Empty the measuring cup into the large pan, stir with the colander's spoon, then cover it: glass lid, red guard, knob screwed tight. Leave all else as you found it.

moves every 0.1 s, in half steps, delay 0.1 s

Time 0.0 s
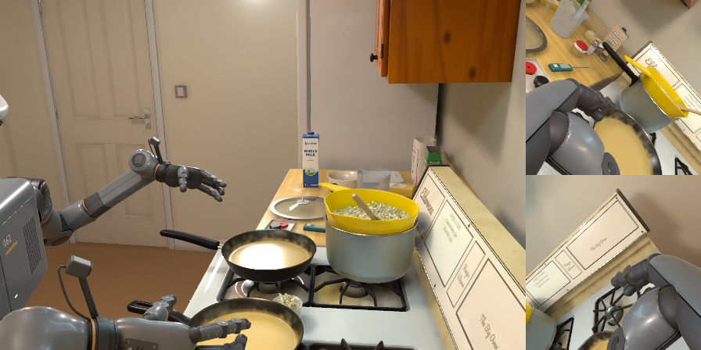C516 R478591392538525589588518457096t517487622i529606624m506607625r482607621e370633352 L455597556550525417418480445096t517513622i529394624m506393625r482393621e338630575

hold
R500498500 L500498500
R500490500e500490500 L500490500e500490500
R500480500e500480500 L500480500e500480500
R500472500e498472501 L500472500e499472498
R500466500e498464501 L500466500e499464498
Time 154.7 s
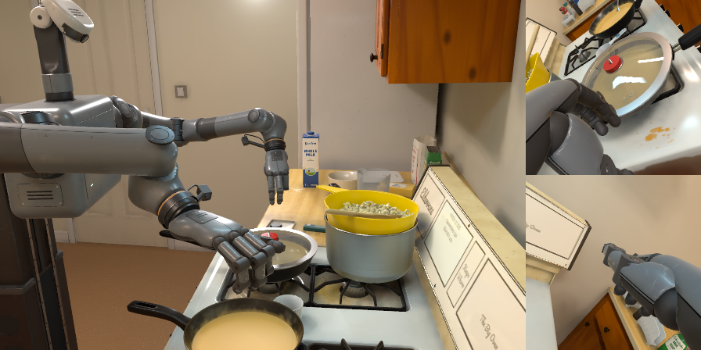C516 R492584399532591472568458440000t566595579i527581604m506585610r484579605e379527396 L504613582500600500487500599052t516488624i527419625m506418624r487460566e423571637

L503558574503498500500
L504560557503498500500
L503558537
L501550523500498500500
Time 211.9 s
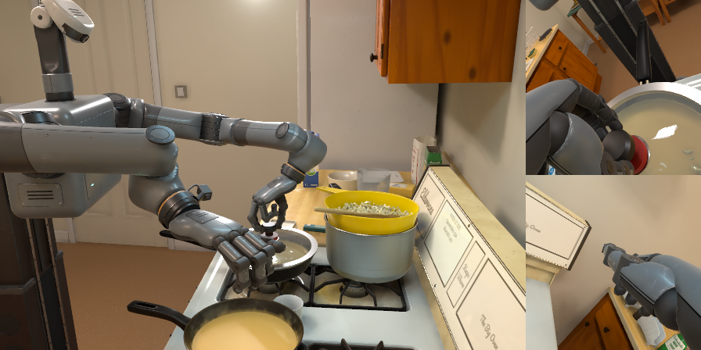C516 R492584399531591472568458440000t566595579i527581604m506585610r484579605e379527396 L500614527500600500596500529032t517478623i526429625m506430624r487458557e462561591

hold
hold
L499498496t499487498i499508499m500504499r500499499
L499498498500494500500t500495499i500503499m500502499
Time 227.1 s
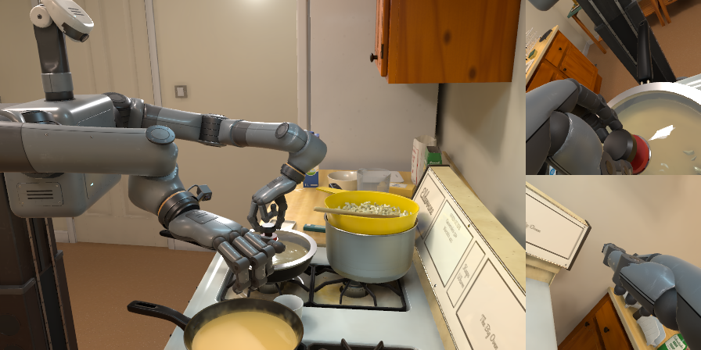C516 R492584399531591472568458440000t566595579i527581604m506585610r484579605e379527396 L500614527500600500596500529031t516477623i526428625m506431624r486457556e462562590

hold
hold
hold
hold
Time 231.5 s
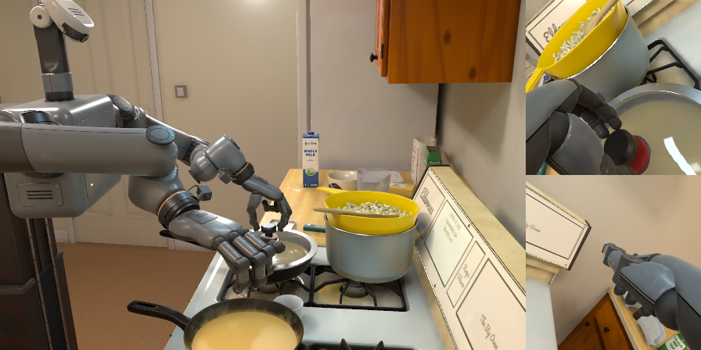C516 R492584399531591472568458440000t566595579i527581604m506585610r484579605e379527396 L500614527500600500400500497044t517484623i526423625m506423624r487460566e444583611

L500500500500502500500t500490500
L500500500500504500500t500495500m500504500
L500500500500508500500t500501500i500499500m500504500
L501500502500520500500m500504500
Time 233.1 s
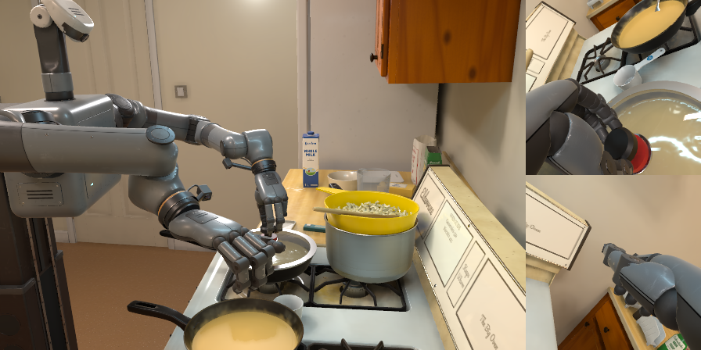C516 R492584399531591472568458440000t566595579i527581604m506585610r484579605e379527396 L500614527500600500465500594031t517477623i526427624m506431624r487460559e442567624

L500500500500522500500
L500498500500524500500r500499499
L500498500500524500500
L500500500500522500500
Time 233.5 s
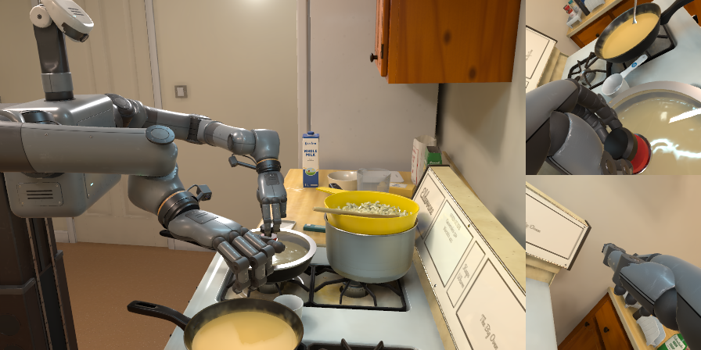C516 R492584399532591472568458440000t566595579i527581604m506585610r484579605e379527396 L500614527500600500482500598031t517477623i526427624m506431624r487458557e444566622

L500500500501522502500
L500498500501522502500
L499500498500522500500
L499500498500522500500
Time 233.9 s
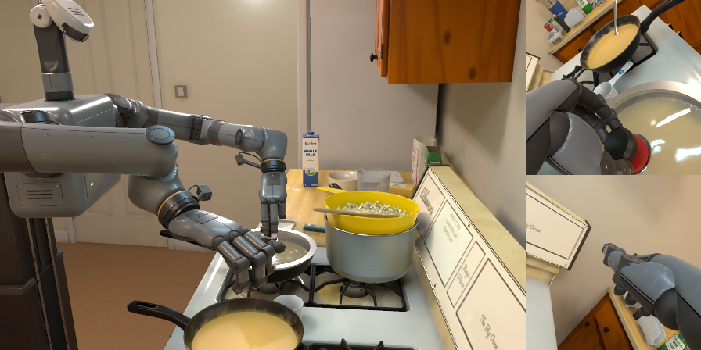C516 R492584399532591472568458440000t566595579i527581604m506585610r484579605e379527396 L500614527500600500498500600031t517477623i526427624m506431624r487458557e446566620

L498500501500526500500
L500500500500542500500
L500500500500558500500
L502500499500566500500
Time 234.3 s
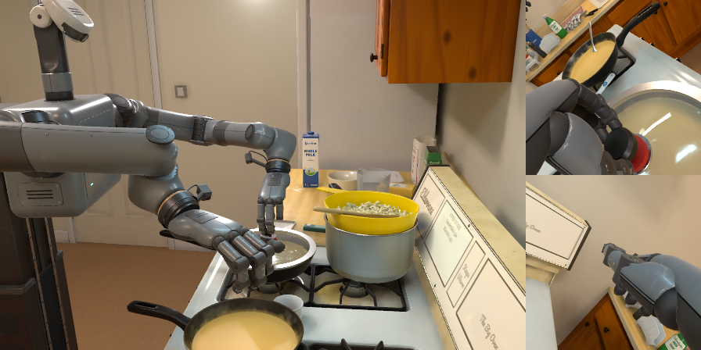C516 R492584399532591472568458440000t566595579i527581604m506585610r484579605e379527396 L500614527500600500525500597031t517477623i526427624m506432624r487458557e449567616

L500500497502566499500
L499500498502566499500
L499500498501568502500e531486441
L500500500501568502500
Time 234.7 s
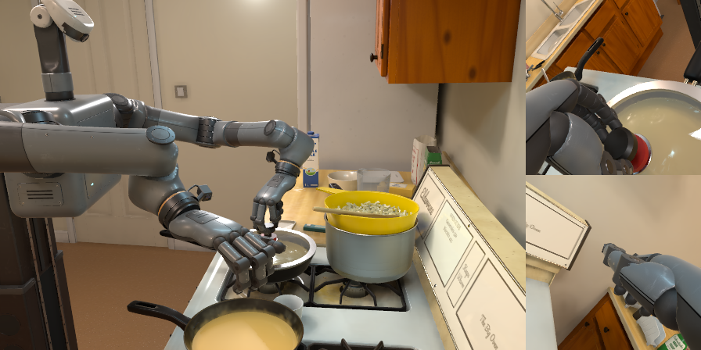C516 R492584399531591472568458440000t566595579i527581604m506585610r484579605e379527396 L500614527500600500569500573031t517477623i526427624m506432624r487458557e456566605

L500500500502564499500
L497500500502556499500
L498500501500544500500
L500500503500494500500t498478493m500507497r500499499
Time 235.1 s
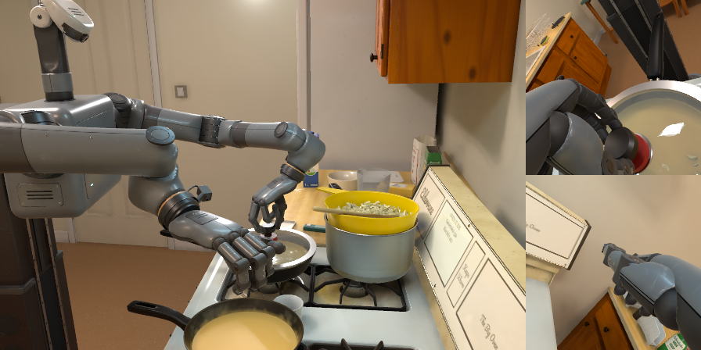C516 R492584399531591472568458439000t566595579i527581604m506585610r484579605e379527396 L500614526500600500593500536030t519477623i526427624m506433624r487458557e461564593

hold
hold
L500502500
hold
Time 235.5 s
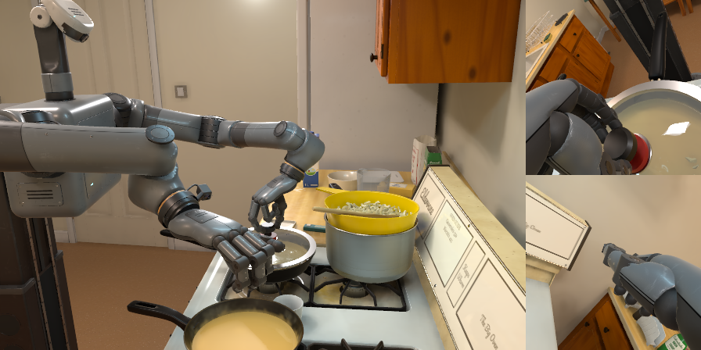C516 R492584399532591472568458440000t566595579i527581604m506585610r484579605e379527396 L500614527500600500591500542030t516476623i526427624m506431624r486457556e461564593

hold
hold
hold
hold
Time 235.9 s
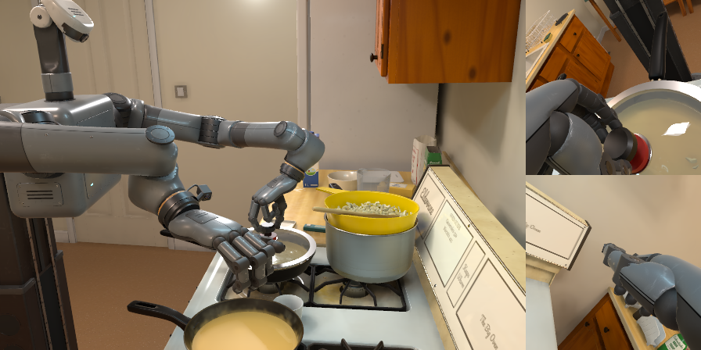C516 R492584399532591472568458440000t566595579i527581604m506585610r484579605e379527396 L500614527500600500591500542030t516476623i526427624m506432624r486457556e461564593

hold
hold
hold
hold
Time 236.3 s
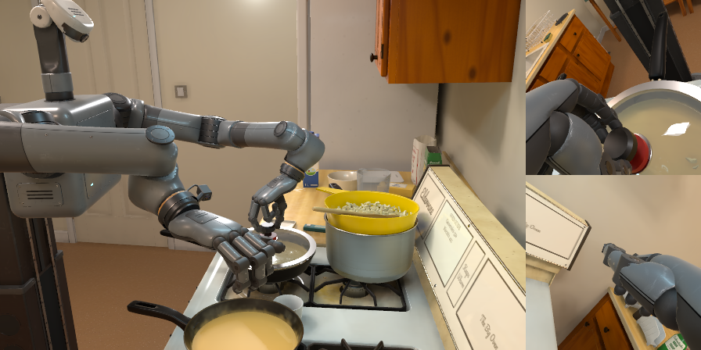C516 R492584399532591472568458440000t566595579i527581604m506585610r484579605e379527396 L500614527500600500591500542030t516476623i526427624m506432624r486457556e461564593

hold
hold
hold
hold
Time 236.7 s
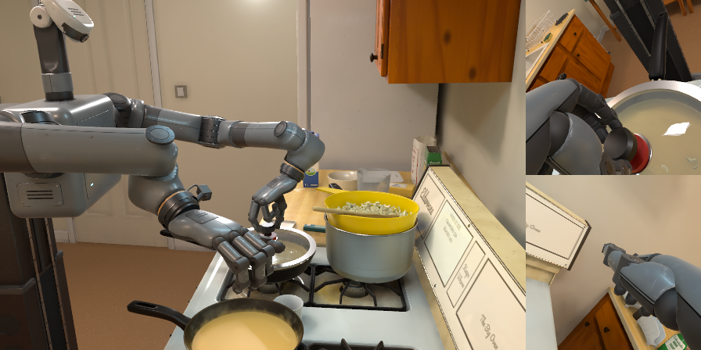C516 R492584399532591472568458440000t566595579i527581604m506585610r484579605e379527396 L500614527500600500591500542030t516476623i526427624m506432624r486457556e461564593

hold
L502502499
Lt501477493i499515496m500509497
L502504496t501476493
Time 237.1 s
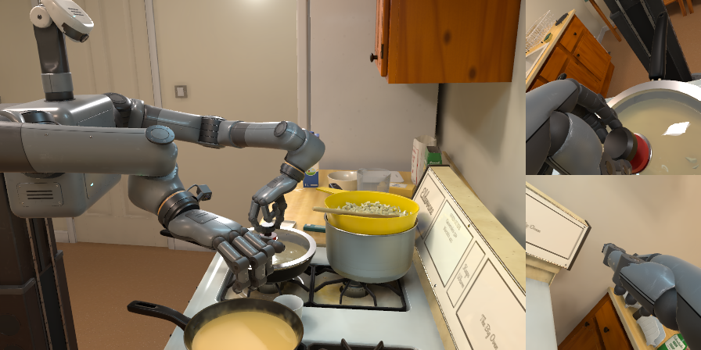C516 R492584399532591472568458440000t566595579i527581604m506585610r484579605e379527396 L500614527500600500591500542030t516476623i526427624m506432624r486457556e461564593

L502506496499502498500
L502508496499506498500
L502510496500510500500
L502510496500516500500
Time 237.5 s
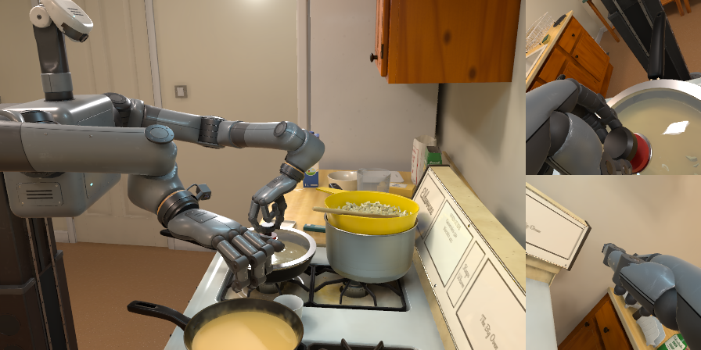C516 R492584399532591472568458440000t566595579i527581604m506585610r484579605e379527396 L500614527500600500592500540030t517476623i526427624m506432623r486457556e461564593

L502510496500520500500
L502510499500522500500e507484486
L502510499500522500500e508474488
L502510499500516500500
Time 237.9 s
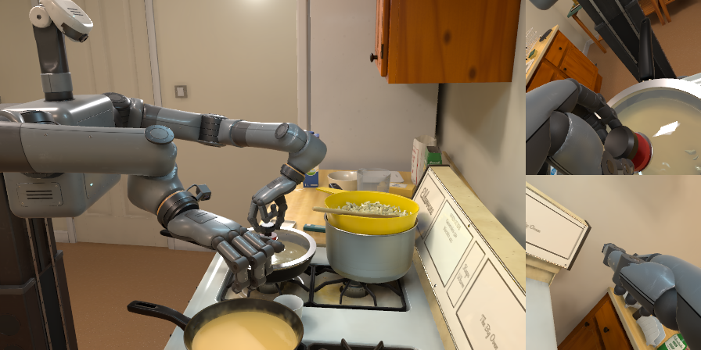C516 R492584399532591472568458440000t566595579i527581604m506585610r484579605e379527396 L500614526500600500596500527030t519476623i526427624m506433623r486457556e462562590

hold
Lt497476493m500506499
hold
hold
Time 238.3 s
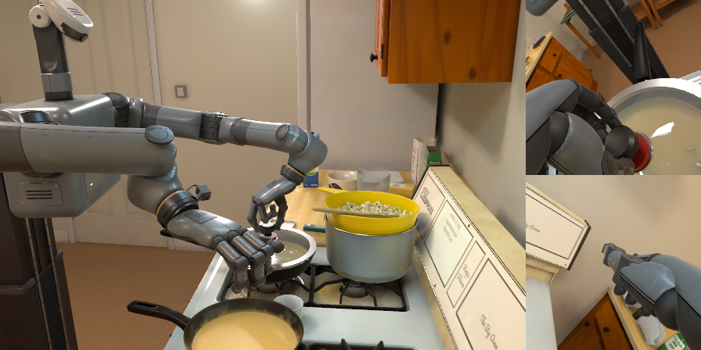C516 R492584399532591472568458440000t566595579i527581604m506585610r484579605e379527396 L500614526500600500597500523030t519476623i526427624m506433623r486457556e463560588

hold
Lt496476493m500506498
hold
hold
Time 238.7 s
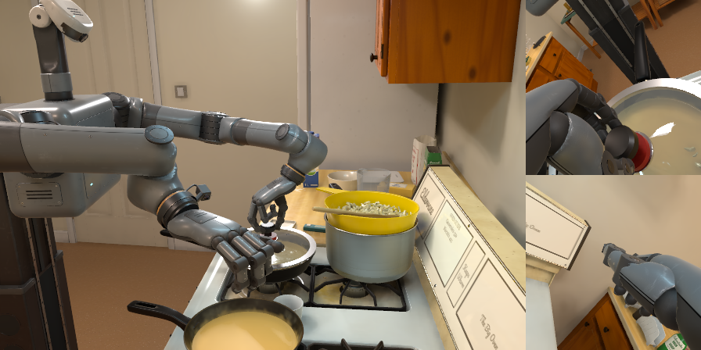C516 R492584399532591472568458440000t566595579i527581604m506585610r484579605e379527396 L500614526500600500597500523030t519476623i526427624m506434623r486457556e463560588

hold
hold
Lt495476492
hold
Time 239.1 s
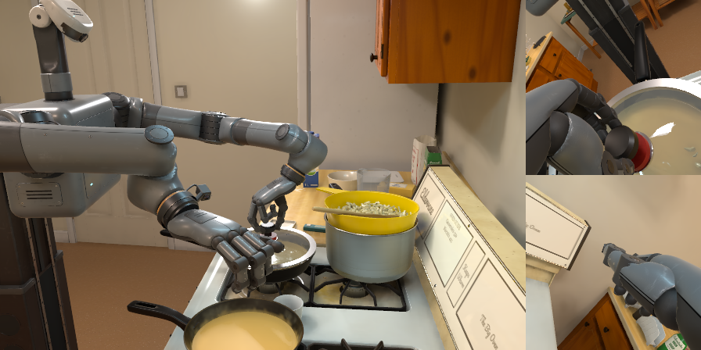C516 R492584399532591472568458440000t566595579i527581604m506585610r484579605e379527396 L500614526500600500597500523029t519476623i526427624m506434623r486457556e463560588

hold
hold
Lt503479494i499516497
hold
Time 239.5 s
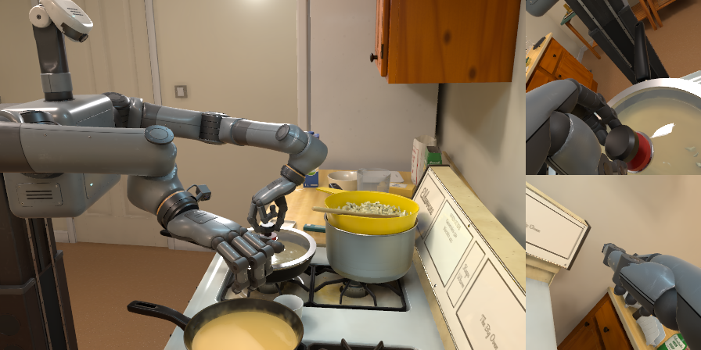C516 R492584399532591472568458440000t566595579i527581604m506585610r484579605e379527396 L500614526500600500597500523027t512474622i526427624m506434623r486457556e463560588

hold
L503504503t504480495m500504499
L503500503
L501496502
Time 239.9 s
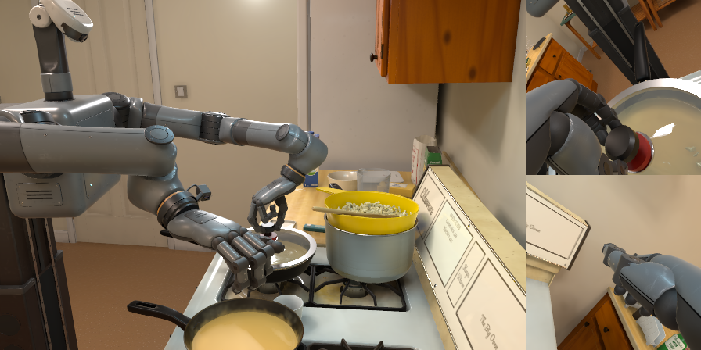C516 R492584399532591472568458440000t566595579i527581604m506585610r484579605e379527396 L500614526499600500597501522027t513474622i526427624m506434623r486457556e463560588

L501492502t504481495i499515497
L500490500
L499490498t505482495i499514496m500503499
L497490497
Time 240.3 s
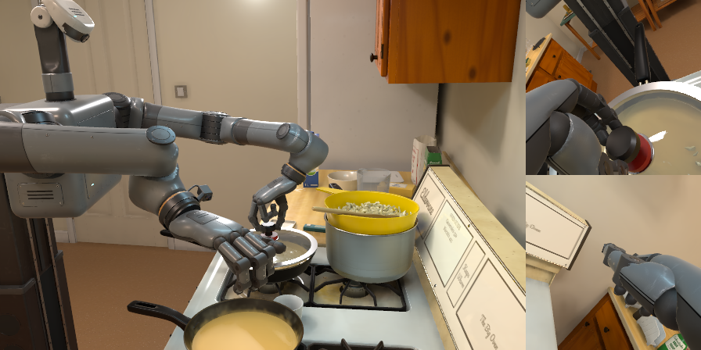C516 R492584399531591472568458440000t566595579i527581604m506585610r484579605e379527396 L500613526500600500597500522027t513475623i526427624m506434623r486457556e463560588

Lt506479495i499518496m500507499
hold
hold
Lt505480495i499514497m500503499
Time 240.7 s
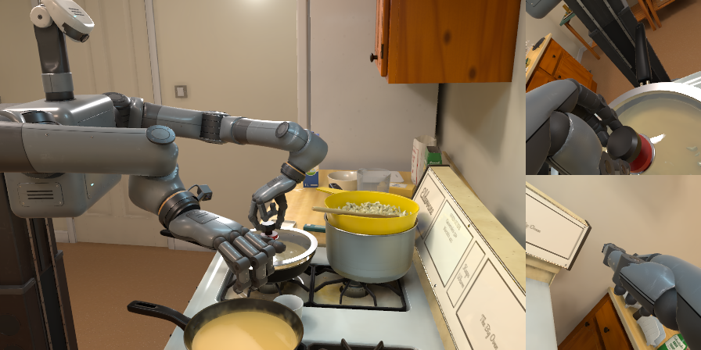C516 R492584399531591472568458440000t566595579i527581604m506585610r484579605e379527396 L500612525500600500598500522027t514475623i526428625m506436624r486457556e463559588

Lt504483496i499513497m500501499
L498496501t504486497i499511498m500499500
Lt503489498i499510498
hold
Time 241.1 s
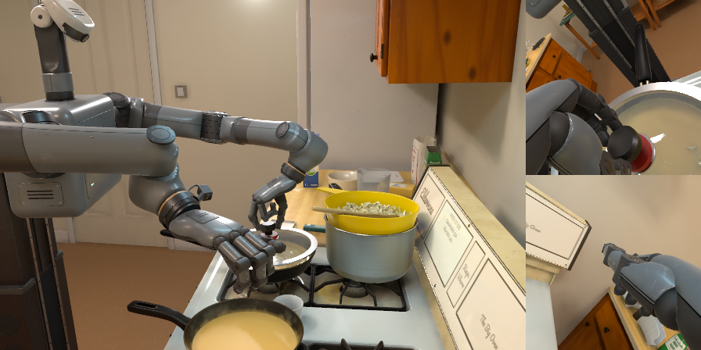C516 R492584399531591472568458440000t566595579i527581604m506585610r484579605e379527396 L500613526500600500598500522028t515476623i526427625m506435624r486457556e463559588

Lt503490498i499510498
hold
hold
Lt502490498m500499500
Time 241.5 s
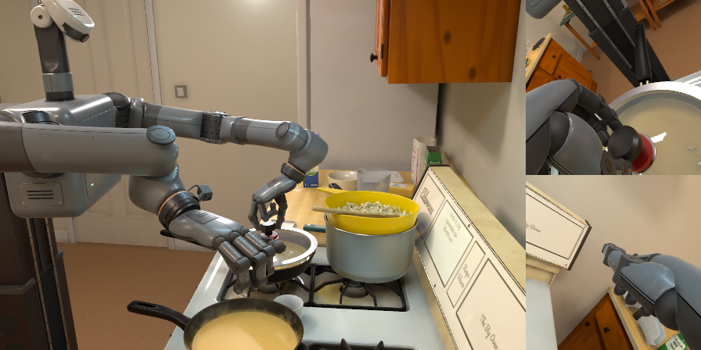C516 R492584399531591472568458440000t566595579i527581604m506585610r484579605e379527396 L500613525500600500598500522029t516476624i526427625m506435624r486457556e463559588

Lt502491498m500502499
hold
hold
Lt502488497i499511497
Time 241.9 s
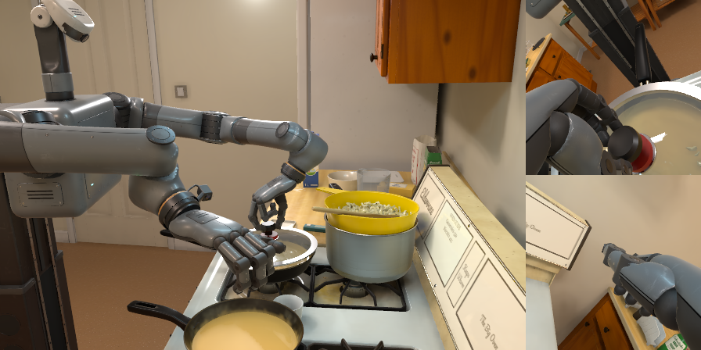C516 R492584399531591472568458440000t566595579i527581604m506585610r484579605e379527396 L500613525500600500598500522029t516476624i526427625m506435624r486457556e463559588

Lm500502499
Lt502487497i499512497
Lt502485497m500503499
Lt503482496i499513497m500503499
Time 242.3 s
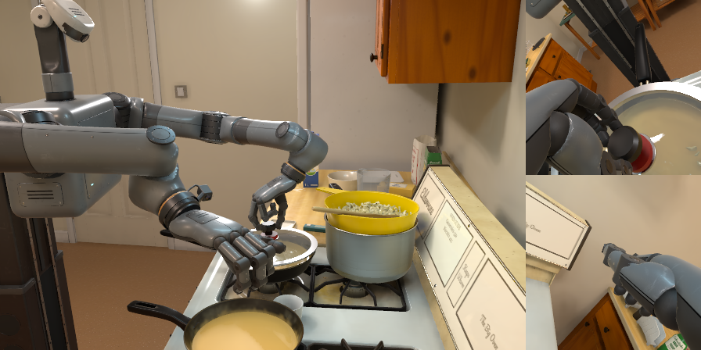C516 R492584399531591472568458440000t566595579i527581604m506585610r484579605e379527396 L500613525500600500598500522028t516477624i526428625m506436623r486457556e463559588

hold
Lt503483496i499514497m500503499
Lt503484496i499513497
L499496498t503485496m500502499
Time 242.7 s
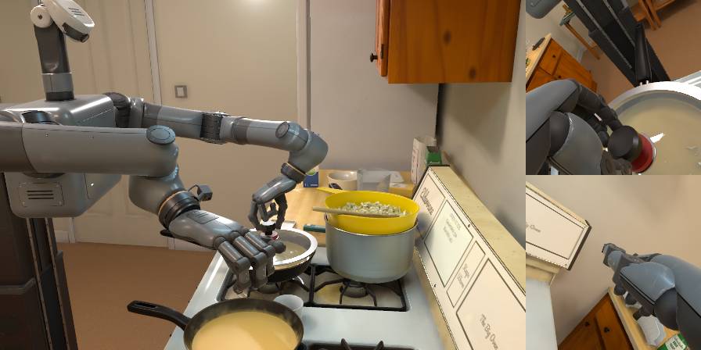C516 R492584399531591472568458440000t566595579i527581604m506585610r484579605e379527396 L500613525500600500598500522027t516476624i526428625m506436623r486457556e463559588

L497494497
L498494494t503486497
L498496494m500502500
L496498495
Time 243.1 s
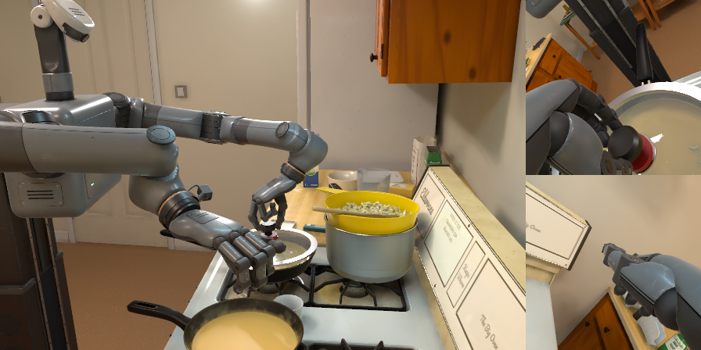C516 R492584399531591472568458440000t566595579i527581604m506585610r484579605e379527396 L500612525500600500598500522028t516476624i526428625m506436623r486457556e463559588

hold
L498500501
L500504500t502486497i499512497m500501499
L500506500t502487497
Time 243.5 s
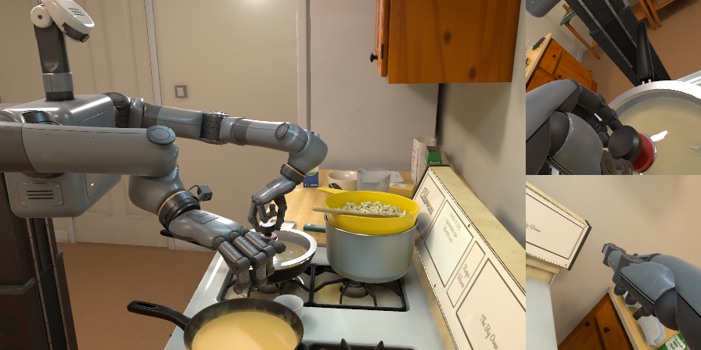C516 R492584399531591472568458440000t566595579i527581604m506585610r484579605e379527396 L500613524500600500598500522028t517476624i526428625m506437624r486457556e463560587

L498504501
L498504501502500499500t502486497m500501500
L498506501t502484496i499513497
L500506500t502483496
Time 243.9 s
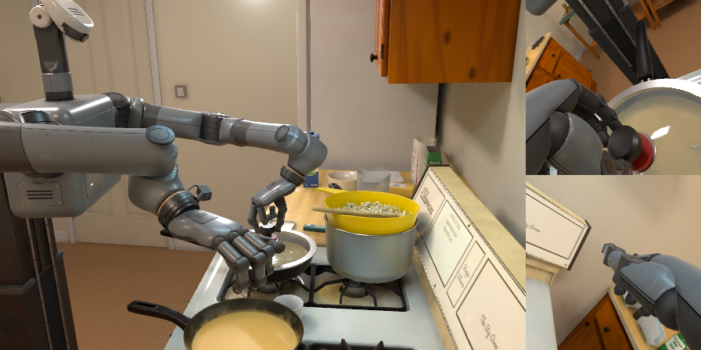C516 R492584399532591472568458440000t566595579i527581604m506585610r484579605e379527396 L500614524500600500598500522028t516477624i526428624m506437623r486457556e463560587

Lm500501500
hold
hold
hold
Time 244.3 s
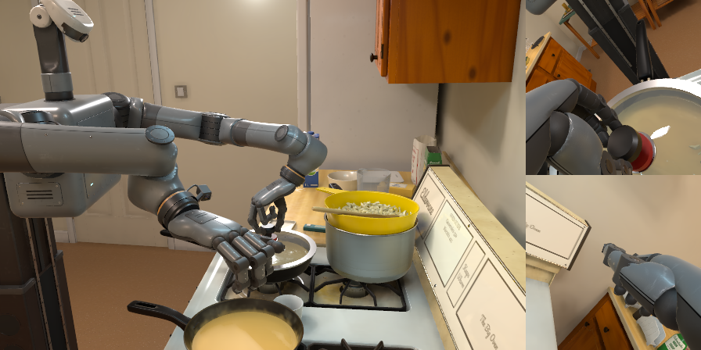C516 R492584399532591472568458440000t566595579i527581604m506585610r484579605e379527396 L500614524500600500598500522027t516476624i526428624m506437623r486457556e463560587

hold
hold
hold
hold
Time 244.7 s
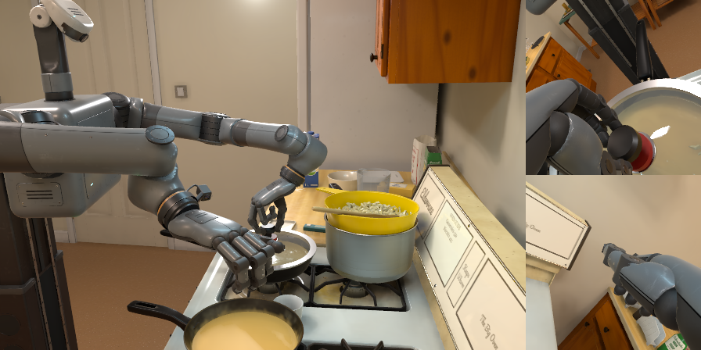C516 R492584399532591472568458440000t566595579i527581604m506585610r484579605e379527396 L500614524500600500598500522027t516476624i526428624m506437623r486457556e463560587

hold
hold
hold
hold
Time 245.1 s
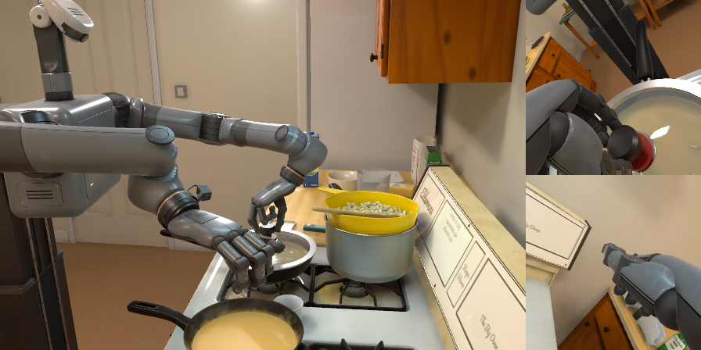C516 R492584399532591472568458440000t566595579i527581604m506585610r484579605e379527396 L500614524500600500598500522027t516476624i526428624m506437623r486457556e463560587

hold
hold
hold
hold
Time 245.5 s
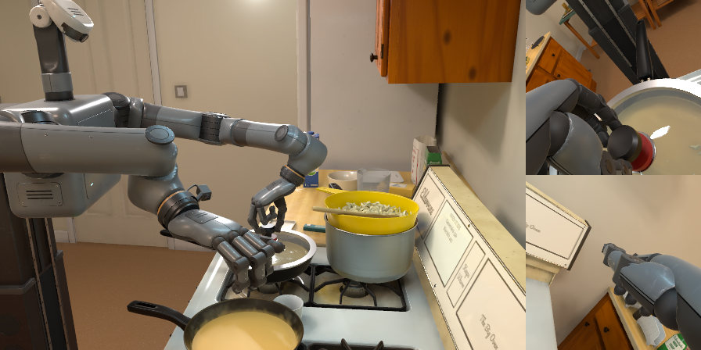C516 R492584399532591472568458440000t566595579i527581604m506585610r484579605e379527396 L500614524500600500598500522027t516476624i526428624m506437623r486457556e463560587

hold
Lt503484497i499512498
hold
hold
